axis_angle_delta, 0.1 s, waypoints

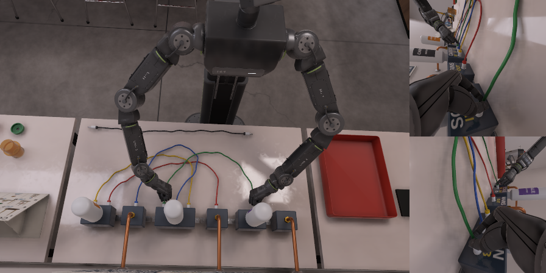R 523 -274 40, 62 1 -79, -1 100 0, 0, tips 12 29 105, 14 46 106, 5 37 61, -8 34 54, -18 33 49. L 532 136 40, 59 1 -80, -1 100 0, 0, tips 17 -29 105, 15 -44 105, 5 -37 61, -8 -34 55, -18 -33 49. Base. Camera 785 -167 1381, -40 5 -92, -2 100 6

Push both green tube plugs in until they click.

right position: 0.3 0.0 -0.2; rotation: -0.14 0.99 0.00 0.2; gripper: 0.0; thumb: 0.1 0.3 -0.1; index: 0.1 -0.2 0.0; middle: 0.0 0.0 0.0; ring: 0.0 0.0 -0.1; little: 0.0 0.0 0.0
left position: -0.4 0.2 -0.1; rotation: 0.20 -0.95 -0.24 0.7; thumb: -0.4 -0.3 0.0; index: -0.1 0.2 -0.1; middle: 0.0 0.0 0.0; ring: 0.0 0.0 -0.1; little: 0.0 0.0 0.0
base: 0.1 0.0 0.0
